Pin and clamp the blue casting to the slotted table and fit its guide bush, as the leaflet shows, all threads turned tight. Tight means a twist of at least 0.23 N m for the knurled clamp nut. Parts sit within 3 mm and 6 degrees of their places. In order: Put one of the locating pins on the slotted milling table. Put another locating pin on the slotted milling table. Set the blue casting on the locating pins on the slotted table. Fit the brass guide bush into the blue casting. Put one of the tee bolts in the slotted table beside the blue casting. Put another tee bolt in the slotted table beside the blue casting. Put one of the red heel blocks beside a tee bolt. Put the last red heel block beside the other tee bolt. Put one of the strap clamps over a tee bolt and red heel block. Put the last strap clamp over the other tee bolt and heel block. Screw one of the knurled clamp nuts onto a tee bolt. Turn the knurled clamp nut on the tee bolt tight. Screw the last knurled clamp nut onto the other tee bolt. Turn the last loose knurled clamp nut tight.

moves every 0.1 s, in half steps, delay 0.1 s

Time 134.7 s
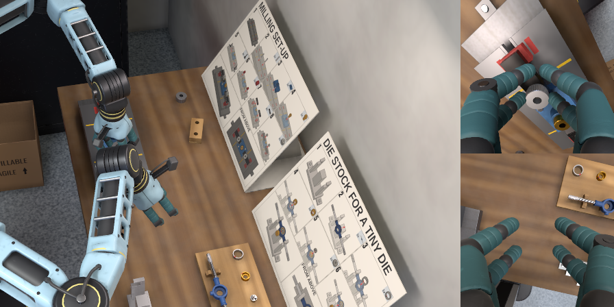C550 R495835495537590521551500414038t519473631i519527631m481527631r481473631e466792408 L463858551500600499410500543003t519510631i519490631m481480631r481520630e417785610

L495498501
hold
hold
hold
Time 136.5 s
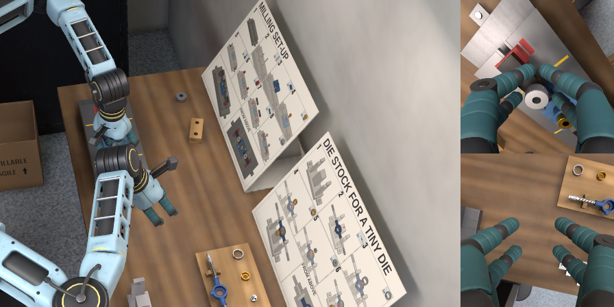C550 R495835495537590521551499414038t519473631i519527631m481527631r481473631e466792408 L463858551500600500406500534003t519510631i519490631m481474631r481526631e417785610

L522498502500352500500e509502493
L519498507498352499500e507502495
L516498512500352500500e503502499
L514500515501350498500e500502500
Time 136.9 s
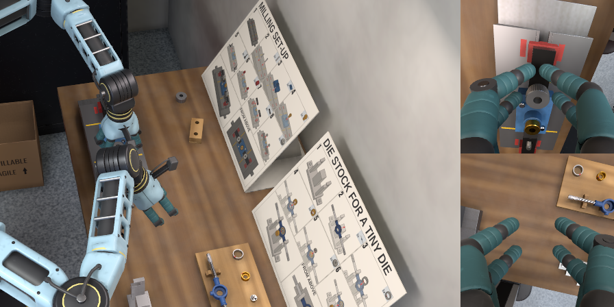C550 R495835495537590521551499414038t519473631i519527631m481527631r481473631e466792408 L467858551499600500414499450003t519510631i519490631m481474631r481526631e419786608

L512500519501350498500e496502502
L508498521501352498500e494500506
L502498524500352500500e489502510
L496498523500352500500e487502511
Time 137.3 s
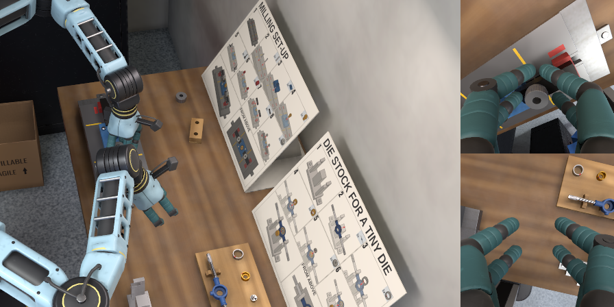C550 R495835495537590521551499414038t519473631i519527631m481527631r481473631e466792408 L470858554500600500484500401003t519510631i519490631m481474631r481526631e418786608

L491500523500350500500e486502512
L486500520500350500500
L483498518500352500500
L479498513502352501500
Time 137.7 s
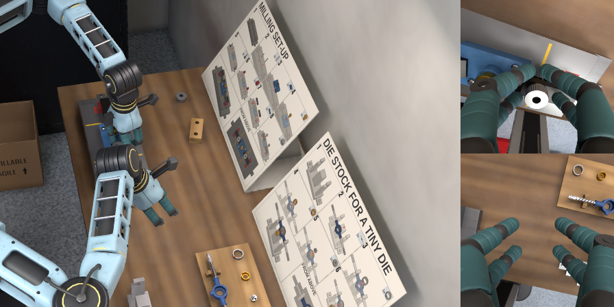C550 R495835495537590521551500414038t519473631i519527631m481527631r481473631e466792408 L468858558500600499566500425003t519510631i519490631m481474631r481526631e416786611

L476498509502352501500
L475500504500350500500e488500509
L475500499500350500500
L475500495500350500500
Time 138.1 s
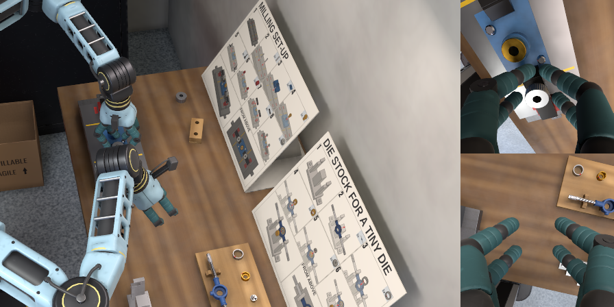C550 R495835495537590521551500414038t519473631i519527631m481527631r481473631e466792408 L465858560500600500600500503003t519510631i519490631m481474631r481526631e412787613

L478498490499352502500
L480500486499352502500
L483500481499352502500e507502495
L487500479500350500500
